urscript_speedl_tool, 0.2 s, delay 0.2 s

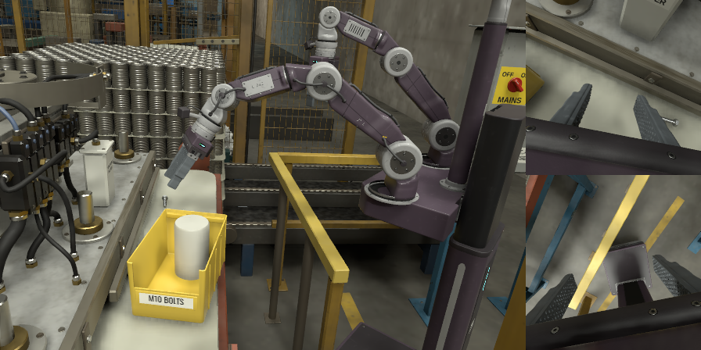R 208 255 1385, 0 100 0, 62 0 78, 110. L -218 427 1040, -52 84 -17, -32 0 95, 62. Camera 1450, 2 36 93, 100 -6 0

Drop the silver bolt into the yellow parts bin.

speedl(in_tool([0.000, 0.000, 0.000, 0.00, 0.00, 0.00]), a=5) # right
rq_move(0) # right
speedl(in_tool([-0.061, 0.215, 0.077, -0.05, 0.10, 0.08]), a=5) # left
rq_move(70) # left
